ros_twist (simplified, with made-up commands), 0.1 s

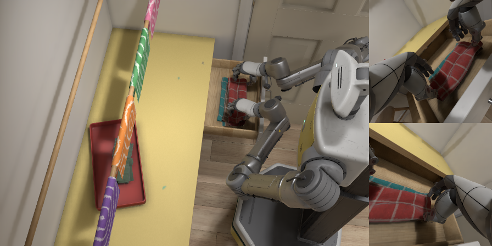R 387 -415 713, 18 -4 -98, 96 -23 18, 46, tips 14 20 134, 25 82 135, 7 82 135, -11 83 132. L 364 -239 714, 17 -5 -98, -95 27 -18, 46, tips 13 -19 134, 25 -81 135, 6 -82 135, -11 -82 131. Base. Camera 348 768 2441, 12 -46 -88, -97 -26 0

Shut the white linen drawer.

right_twist: {linear: {x: -0.020, y: 0.005, z: 0.017}, angular: {x: -0.03, y: 0.14, z: 0.00}}
right_gripper: {position: 0.046}
right_thumb: {thumb_x: 0.000, thumb_y: 0.000, thumb_z: 0.000}
right_index: {index_x: 0.000, index_y: 0.000, index_z: 0.000}
right_middle: {middle_x: 0.000, middle_y: 0.000, middle_z: 0.000}
right_ring: {ring_x: 0.000, ring_y: 0.000, ring_z: 0.000}
left_twist: {linear: {x: -0.024, y: -0.001, z: 0.021}, angular: {x: 0.01, y: 0.08, z: 0.00}}
left_gripper: {position: 0.046}
left_thumb: {thumb_x: 0.000, thumb_y: 0.000, thumb_z: 0.000}
left_index: {index_x: 0.000, index_y: 0.000, index_z: 0.000}
left_middle: {middle_x: 0.000, middle_y: 0.000, middle_z: 0.000}
left_ring: {ring_x: 0.000, ring_y: 0.000, ring_z: 0.000}
cmd_vel: {linear: {x: 0.000, y: 0.000}, angular: {z: 0.00}}
